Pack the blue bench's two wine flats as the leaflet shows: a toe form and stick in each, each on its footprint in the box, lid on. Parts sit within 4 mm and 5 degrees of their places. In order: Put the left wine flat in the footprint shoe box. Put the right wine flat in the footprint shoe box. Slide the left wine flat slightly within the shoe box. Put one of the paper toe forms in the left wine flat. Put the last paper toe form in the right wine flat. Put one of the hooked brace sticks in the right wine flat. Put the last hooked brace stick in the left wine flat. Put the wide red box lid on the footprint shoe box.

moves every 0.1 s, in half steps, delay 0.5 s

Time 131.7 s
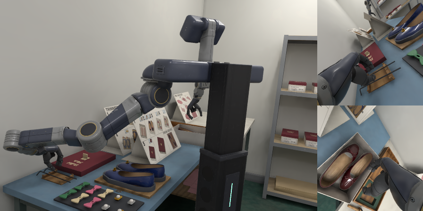C510 R577595729545589505417540539058t515510624i524584626m507583625r490541566l478539559e612525652 L398620532517594531458535416016t515469625i524438625m506438626r490460566l478461560e449571487

hold
R503500499
hold
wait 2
L503516499
L503534502
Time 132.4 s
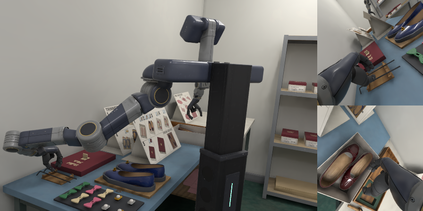C510 R577595730545589505417540539058t515510624i524584626m507583625r490541566l478539559e612525652 L397622531516594530458534416016t515469624i524437625m506437625r490460566l478461560e448571487

L503542502
L502540501498500499500
L503532499
L503520499
L501510498
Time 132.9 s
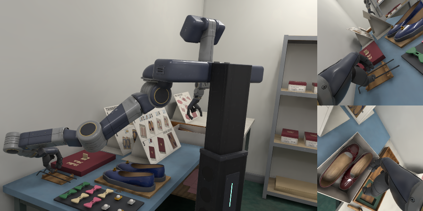C510 R577595730545589505417540539058t515510624i524584626m507583625r490541566l478539559e612525652 L398624531516594530458534416016t515469624i524437625m506437625r490460566l478461560e448571488

hold
L503502499
hold
Lt500498501i500504500m500504500
Lt500497501i500505500m500505500
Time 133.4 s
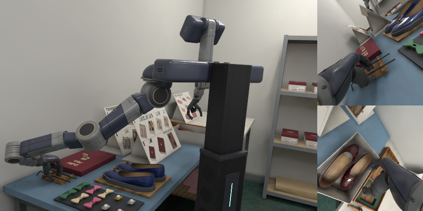C510 R577595730545589505417540539058t515510624i524584626m507583625r490541566l478539559e612525652 L398633532517594530458534416016t515468624i524437625m506437625r490460566l478461560e447573492

Li500505500
Lt500496500i500505500m500505500
Lt500495500i500505500m500505500
Li500505500m500505500
Lt500499500i500504500m500501500
Lt500496498i499502499m500502498r500500499l501500499
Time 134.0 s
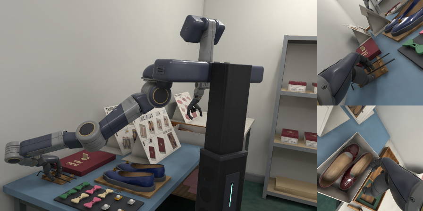C510 R577595730545589505417540539058t515510624i524584626m507583625r490541566l478539559e612525652 L398633531516594530458534416009t515465624i524441625m506441625r490460566l478461560e447573492

L503496499t500493497i499503498m499503498r500500497l501500497
L501476498
L501450498t501492498i499504499m500504499r500500497
L504422498r500500497l500500498e506488466
L507400497l500500498e508482463
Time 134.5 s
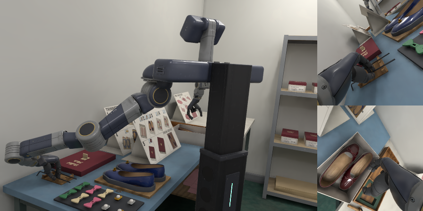C510 R577595730545589505417540539058t515510624i524584626m507583625r490541566l478539559e612525652 L398633532516594530458534416002t515462625i524446626m507445626r490460566l478461560e447573492

L510388494r500500497l500499498e510480464
L516390493m499504498l501499498e509482468
L525418489e515492471
L530454488r500499498l500499498e519502476
L520482493
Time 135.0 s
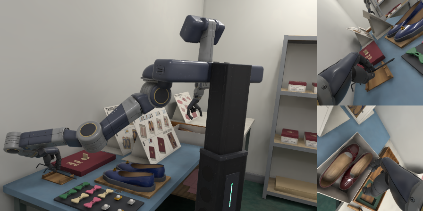C510 R577595730545589505417540539058t515510624i524584626m507583625r490541566l478539559e612525652 L398620531516594529458534416001t515461624i524446626m507445625r490460562l479461556e449572488

L507494497
L501500498r499499499
hold
L503500499
hold
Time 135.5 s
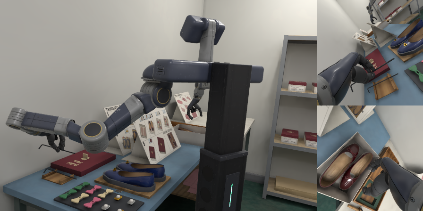C510 R577595730545589505417540539058t515510624i524584626m507583625r490541566l478539559e612526652 L403599529516594529458533416001t515461624i523446626m506446625r490459559l479459553e453569478

B501497500
B503489501
B507477502
B510465504
B513454504
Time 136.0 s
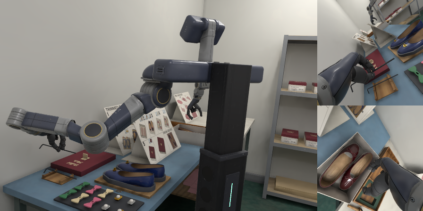C510 R577595730545589505417540539058t515510624i524584626m507583625r490541566l478539559e612526652 L403599529516594530458534416001t515461624i523446626m506446625r490458557l478459552e454569478

B516447505
B518442505
B518440506
B517440506
B517443505
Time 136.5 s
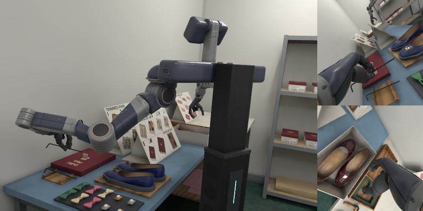C510 R583594739545589505416540538058t515510624i524584626m507583625r490541566l478539559e617526660 L411599537516594530459534416001t515461624i523446626m506446625r490458557l478459552e460569485

B515448504
B513456504
B510466504
B507478502
B503490501
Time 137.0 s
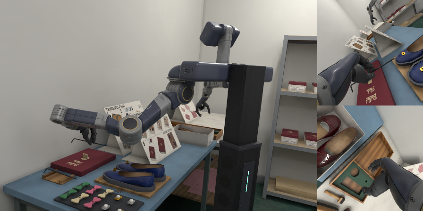C510 R600595766544589506416540536058t515510624i524584626m507583625r490541566l478539559e635526687 L432599561516594530460534415001t515461624i523446626m506446625r490458557l478459552e481569508

hold
hold
hold
Lt500493498i499505498m500503499r500499500
hold
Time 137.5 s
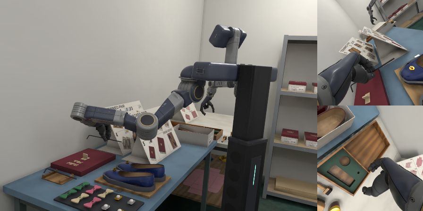C510 R610596783544590506415539535058t515510624i524584626m507583625r490541566l478539559e647525705 L445599575515594530461533414001t515461624i523446626m506446625r490458557l478459552e496569525

hold
hold
hold
hold
L507480514501500503500
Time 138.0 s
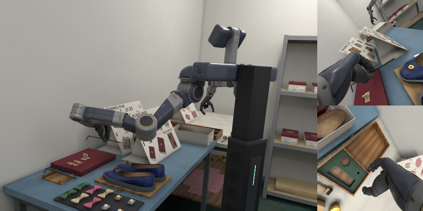C510 R609595782544589506415540535058t515510624i524584626m507583625r490541566l478539559e647526706 L444599574515594530461534414001t515462625i523446626m506445625r490458558l478459552e496569525

L513458535501500506500t500492497i500503499
L520434554500500507500
L524418566502498508500e496492499
L530408572503498509500e491486499
L535406571502498511500e486484503
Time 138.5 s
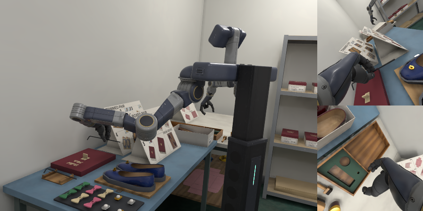C510 R609595782544589506415540535058t515510624i524584626m507583625r490541566l478539559e647526706 L444599575515594530461534414001t515462625i523447625m506445626r490458558l478459552e496569525

L541406569502498511500e482482505
L546408568504500512500e480476506
L552412567503500514500e480476506
L562418566503498514500e478472507
L572426566503498514500t501493498m500504498e478472507
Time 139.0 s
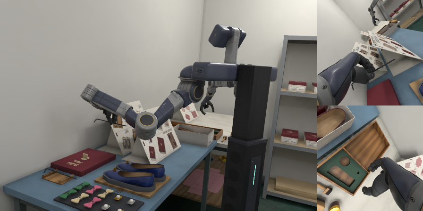C510 R609595782544589506415540535058t515510624i524584626m507583625r490541566l478539559e647525706 L450578591507595531460531414000t515461624i524447626m506445626r490458558l478459552e496568525

L581438567503498514500e477470509
L589456572503498514500e477474514
L592472574504500512500e474476521
L593492577502500511500e470478531
L591506581503500509500e466476545
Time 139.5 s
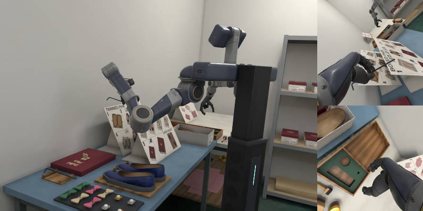C510 R609595782544589506415540535058t515510624i524584626m507583625r490541566l478539559e647525706 L462557608496595532457527414000t515461624i524447626m506445626r490458558l478459552e490561526

L586516584502500508500e461472553
L582524587503498507500e459466566
L578530589503498507500e458466583
L575532590503500507500e461464596
L571534592t502492498
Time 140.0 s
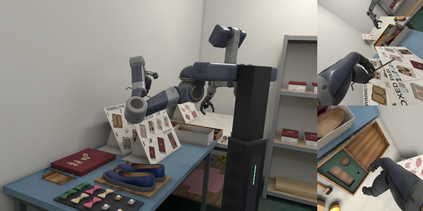C510 R609595782544589506415540535058t515510624i524584626m507583625r490541566l478539559e647525706 L488547631483593533455523414001t515462624i524447626m507446625r490458558l478459552e483553531

L569536592502500504500
L565538595502498504500
L563540598502498504500e501494630
L561540597501500506500e518498631
L561540597501500506500e530506627
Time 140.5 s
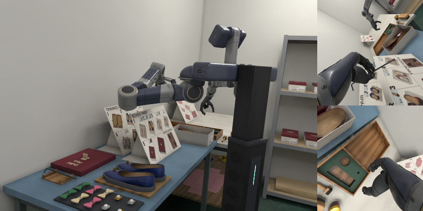C510 R609595782544589506415540535058t515510624i524584626m507583625r490541566l478539559e647526706 L509554656477591534454521414001t515462624i524447626m507446625r490458558l478459552e472543551

L561542597502498504500e540512619
L559544596502498504500e546518606
L558546595502498504500e556516601
L558548595502498504500
L559552593504500505500
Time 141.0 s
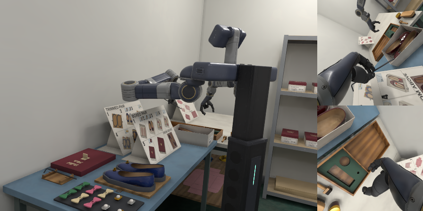C510 R610595782544589506415539535058t515510624i524584626m507583625r490541566l478539559e647525706 L528564682474590535453520414000t516461625i524446626m507446625r490458558l478459552e471539586

L559558589
L558564583502498504500e576526566
L556570579501498506500e581524560
L552572574e585526553
L546574565501500506500e583528542
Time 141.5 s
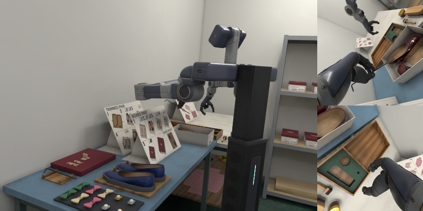C510 R610595782544589506415540535058t515510624i524584626m507583625r490541566l478539559e647525706 L545576708471589536453519414000t516461625i524446626m507446625r490458558l478459552e485542615

L532560550e569522530
L519544534502498504500e550516518
L504522517
L496508502502500501500
L495502497
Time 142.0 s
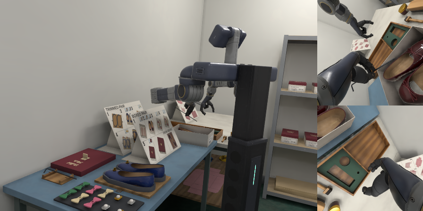C510 R610595782544589506415539535058t515510624i524584626m507583625r490541566l478539559e647525706 L562594731469588536453519414000t516461625i524446626m507446625r490458558l478459552e507549633

hold
hold
hold
hold
L496498495
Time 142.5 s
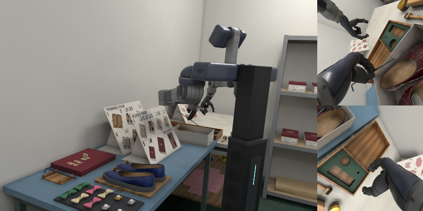C510 R610595782544589506415539535058t515510624i524584626m507583625r490541566l478539559e647525706 L566601737467587537452519414000t516461625i524446626m507446625r490458558l478459552e518552638

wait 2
L499500497
hold
L502512497501502503500
L506536494499504504500
L508556491501506506500
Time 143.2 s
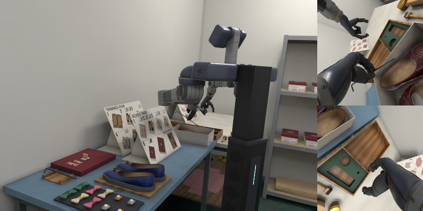C510 R610595782544589506415539535058t515510624i524584626m507583625r490541566l478539559e647525706 L566601737467587537452519414000t516461625i524446626m507446625r490458558l478459552e517552637

L509564489
L511562490502502501500
L514558490e524524499
L519546489499500497500
L523528486497500493500
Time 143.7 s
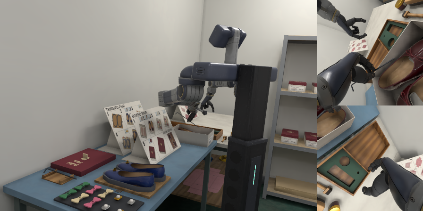C510 R610595782544589506415539535058t515510624i524584626m507583625r490541566l478539559e647525706 L566605737466586537451518415000t516461625i524446626m507446625r490458558l478459552e518554637

L523514486496500488500
L523512486494500484500
L519512489493500481500
L514512490493500478500
L504514493491498477500
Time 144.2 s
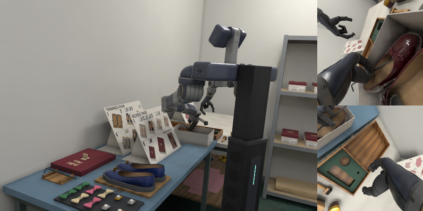C510 R610595782544589506415539535058t515510624i524584626m507583625r490541566l478539559e647525706 L570622735466586538449517416000t516461625i524446626m507446625r490458558l478459552e523562636

L497514493491496477500
L496510495493498481500
hold
L499500497
hold
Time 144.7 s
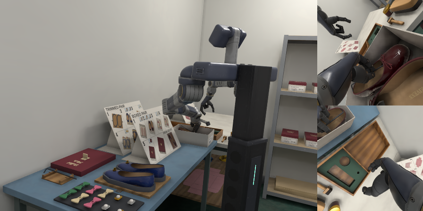C510 R610595782544589506415539535058t515510624i524584626m507583625r490541566l478539559e647525706 L576626733479592533452520415000t516461625i524446626m507446625r490458558l478459552e524564635

L501498496
hold
hold
L501496496
hold
hold
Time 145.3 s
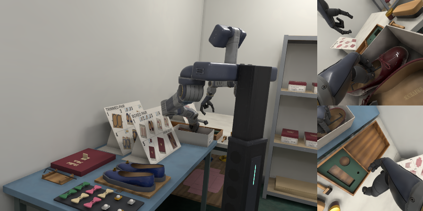C510 R610595782544589506415539535058t515510624i524584626m507583625r490541566l478539559e647525706 L576629732491596528456521413000t516461625i524446626m507446625r490458558l478459552e523566634

hold
Lt500496499i499502499m500502499
L499496494t499500500i500501500m500501500
Lt500502500i500498500m500498500
Lt500503500i500497500m500497500
hold
Lt500501500i500497500m500498500
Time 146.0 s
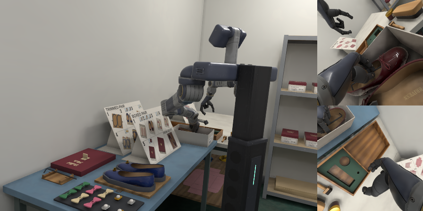C510 R610595782544589506415539535058t515510624i524584626m507583625r490541566l478539559e647525706 L576629732491596528456521413000t516461625i524446626m507446625r490458558l478459552e523566634

Lr500500503l500500502
Lt500499500i500499500r500500504l500501503
Lr500500504
L501494496
L499488494r500500502l500500502
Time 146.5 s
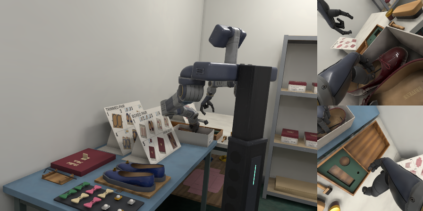C510 R610595782544589506415539535058t515510624i524584626m507583625r490541566l478539559e647525706 L576628732491596528456521413007t516465625i524443626m507443625r490458558l478459552e522566634

L499484494i500501500r500500502
L497480493t499500500
L497472491r500500502l501500502e488486504
L498462489r500501501e483482504
L497454486r500501501e480480501
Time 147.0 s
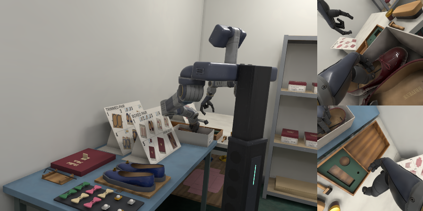C510 R610595782544589506415539535058t515510624i524584626m507583625r490541566l478539559e647525706 L576628732491596528456521413007t516464625i524442626m507442625r490458562l478460555e522566634

L495438485m499500500r500501501l500501501
L494418484
L481404474499494497500r500501501
L460400459501488496500e443466482
L444404447502484494500e433468471
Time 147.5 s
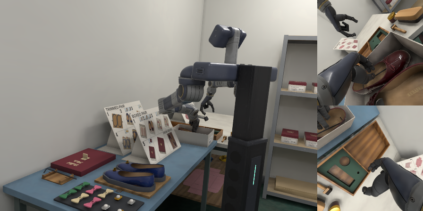C510 R610595782544589506415540535058t515510624i524584626m507583625r490541566l478539559e647525706 L575620730491596528456521413006t515464625i524443626m507442625r490458564l479460558e519563634

L438406441503482492500e432474461
L438408438501480491500e440476461
L437410435501480491500e444474458
L438414431500480493500e446474455
L437418428500478493500e450472453
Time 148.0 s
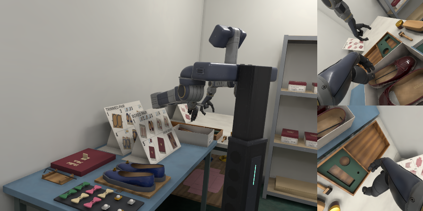C510 R610595782544589506415539535058t515510624i524584626m507583625r490541566l478539559e647525706 L569597723491596528461523411006t515464625i524443626m506442626r490460566l478461559e508556632

L435424424501478491500e453478448
L433426420501478491500e453482441
L433432416501478491500e458482439
L432438413501476491500e458482432
L432444410501476491500e463486428
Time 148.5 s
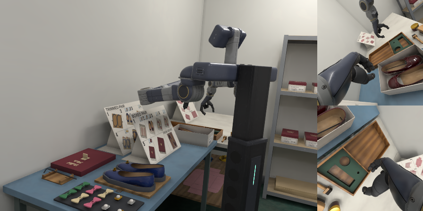C510 R610595782544589506415540535058t515510624i524584626m507583625r490541566l478539559e647525706 L554575708493595529478527406006t515464625i524443626m506442626r490460566l478461559e490549620

L430450406501476491500e469490423
L428456405500474493500e471496419
L425464403500474493500e478500412
L423472402499472494500e481504404
L422480404499472494500e491512404
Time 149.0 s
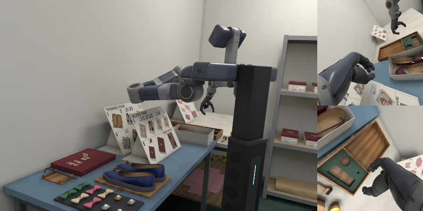C510 R610595782544589506415540535058t515510624i524584626m507583625r490541566l478539559e647525706 L534554684495595530503530405006t515464625i524443626m506442626r490460566l478461559e478544603

L421490405498470496500e498520401
L419498404498470496500e511524399
L416504405497468498500e517532397
L414512408498468499500e530544403
L414520413497466501500e537548407
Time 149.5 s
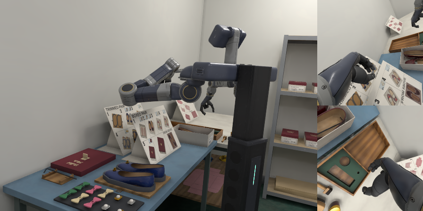C510 R610595782544589506415540535058t515510624i524584626m507583625r490541566l478539559e647525706 L516545661494595530525530408006t515464625i524443626m506442626r490460566l478461559e471543579

L413528417496466502500e546548415
L413536422497466501500e554554425
L412540426499464502500e558556437
L411544428499464502500e560556451
L412548431500464500500e561554461
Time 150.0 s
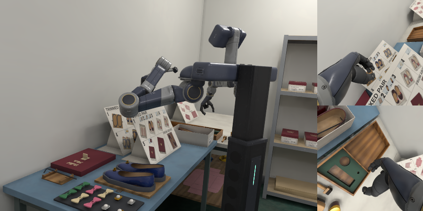C510 R610595782544589506415539535058t515510624i524584626m507583625r490541566l478539559e647525706 L490546634487596526554529421006t515464625i524443626m506442626r490460566l478461559e474551551

L411554435501462498500e558552473
L410556437505462496500e553548484
L412558438506460494500e545544493
L412560438508460491500e535536501
L412562438509458487500e523528508
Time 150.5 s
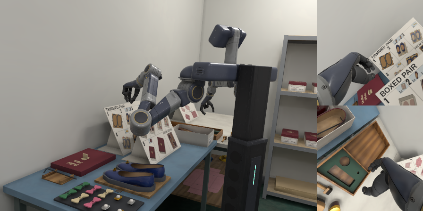C510 R609595782544589506415540535058t515510624i524584626m507583625r490541566l478539559e647526706 L466557614479596519576528442006t515464625i524443626m506442626r490460566l478461559e489567532

L413562436511456483500e511520512
L414562434512454482500e501510513
L417564429513452477500e489502514
L422564425513448473500e480494513
L427562421511448472500e470484514
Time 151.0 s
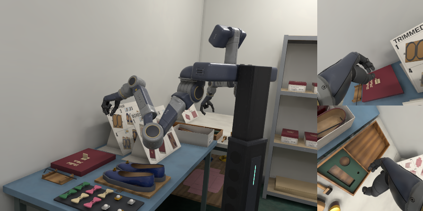C510 R609595782544589506415540535058t515510624i524584626m507583625r490541566l478539559e647526706 L441573597480597516594523475006t515464625i524443626m506442626r490460566l478461559e503579527

L435560417510446470500e465478513
L445562416509446468500e462474514
L450560415506446468500e459470516
L457562412502446471500e457468518
L466564413501446472500e458466520
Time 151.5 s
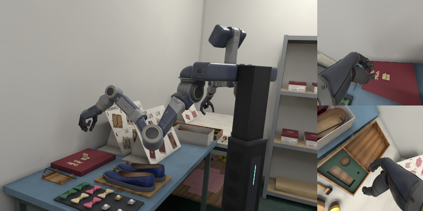C510 R609595782544589506415540535058t515510624i524584626m507583625r490541566l478539559e647526706 L419591578494598521598501521006t515464625i524443626m506442626r490460566l478461559e503582530

L472566415497446475500e456462527
L481558426495452478500
L489542447495464485500
L494524470497478493500
L499508487
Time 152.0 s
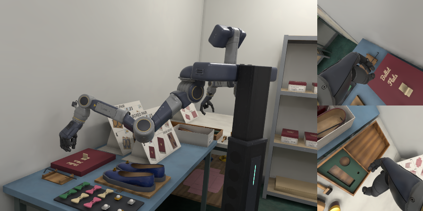C510 R609595782544589506415540535058t515510624i524584626m507583625r490541566l478539559e647526706 L406609554512595528572472564006t515464625i524443626m506442626r490460566l478461559e493575534

hold
hold
hold
hold
L502500501
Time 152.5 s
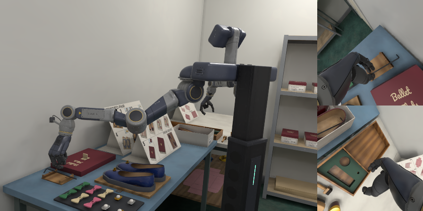C510 R609595782544589506415540535058t515510624i524584626m507583625r490541566l478539559e647525706 L402622539517594531542465584006t515464625i524443626m506442626r490460566l478461559e484566540

L502500504
hold
hold
hold
L503512499t500505500i500495500m500496500
L504526501
